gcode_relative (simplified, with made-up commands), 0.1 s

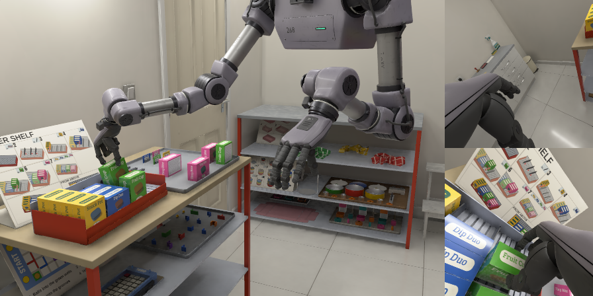R 554 -416 168, -24 11 -96, 36 -91 -19, 24, tips 15 19 124, 23 72 125, 5 45 63, -12 43 55, -28 41 51. L 380 280 269, 0 0 -100, -100 0 0, 96, tips 15 12 123, 26 -105 124, 5 -106 125, -16 -106 122, -40 -102 103. Base. Camera 1005 919 558, -54 -80 -25, -83 56 -1

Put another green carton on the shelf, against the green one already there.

T1 G91 G1 X-4.2 Y-0.6 Z-9.9 A1.1 B-1.7 C0.0 S9.4
